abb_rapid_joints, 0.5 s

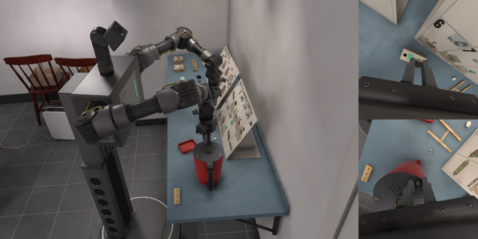R joints 106 -15 -122 87 -54 17 -138, 468 68 195, 1 0 -100, 48 87 0, 19. L joints 95 63 -122 95 -62 0 -23, 459 503 122, 0 0 -100, 58 -82 0, 16. Torso joints 831. Base. Camera 623 -1080 1219, -19 77 -61, 98 19 -7
T_ROB_R: MoveAbsJ [105.8,-15.0,-122.2,87.1,-54.3,16.7,-137.9], vmax, fine, tool0;
T_ROB_R: g_MoveTo 18.7;
T_ROB_L: MoveAbsJ [95.1,62.6,-122.2,95.1,-62.1,-0.2,-23.1], vmax, fine, tool0;
T_ROB_L: g_MoveTo 15.7;
Set_torso [830.6];
Set_base [0.0,0.0,0.0];

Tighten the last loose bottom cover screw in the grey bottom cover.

T_ROB_R: MoveAbsJ [105.7,-15.0,-122.0,86.9,-54.7,16.7,-136.6], vmax, fine, tool0;
T_ROB_R: g_MoveTo 6.7;
T_ROB_L: g_MoveTo 8.7;
